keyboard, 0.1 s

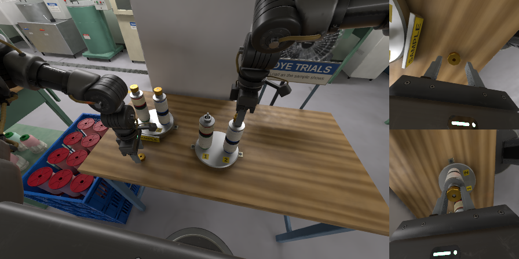R 148 341 350, 0 100 0, -24 0 -97, 30. L -226 514 320, 0 100 0, 8 0 -100, 56. Base. Head 11 49. Camera 557, 0 75 66, 100 0 0

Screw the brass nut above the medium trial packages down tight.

R> e11 x30
